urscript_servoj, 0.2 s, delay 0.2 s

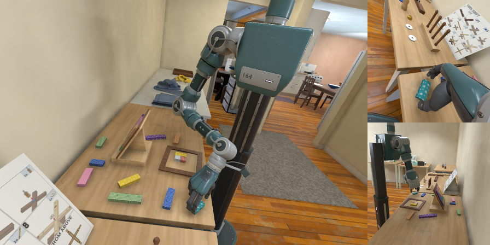R joints 2 22 -65 107 -24 -79 78, 320 10 38, -1 -1 -100, 99 -14 -1, 72, tips 15 3 125, 24 90 126, 7 90 126, -10 40 66, -22 40 59. Torso joints 905. Base. Camera 762 150 577, -76 -47 -44, -58 80 16
servoj([0.0433, 0.3921, -1.1358, 1.8759, -0.4251, -1.3839, 1.3638])
rq_move(65)
set_thumb([0.015, 0.003, 0.125])
set_index([0.024, 0.090, 0.126])
set_middle([0.007, 0.090, 0.126])
set_ring([-0.010, 0.040, 0.066])
set_little([-0.022, 0.040, 0.059])
set_torso([0.905])
set_base([0.000, 0.000, 0.0000])

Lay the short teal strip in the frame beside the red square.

servoj([0.0366, 0.3880, -1.1377, 1.8212, -0.4465, -1.3394, 1.3872])
rq_move(99)
set_thumb([0.015, 0.012, 0.125])
set_index([0.024, 0.086, 0.126])
set_middle([0.007, 0.084, 0.126])
set_little([-0.021, 0.040, 0.058])
set_base([0.000, 0.000, 0.0001])
